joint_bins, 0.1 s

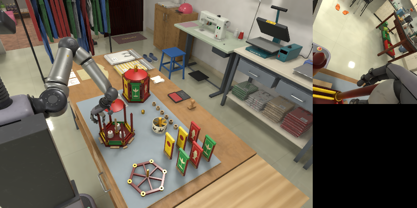R joints 127 24 -70 134 -110 72 -21, 148 -349 124, -3 -8 -100, 50 86 -8, 23, tips 12 18 105, 20 53 105, 5 54 104, -8 35 49. Torso joints 832. Base. Camera -695 -153 931, 64 -44 -63, -53 -85 5

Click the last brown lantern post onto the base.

132 118 115 128 117 139 134 100 128 127 128 128 131 129 128 131 129 128 127 130 128 128 128 128
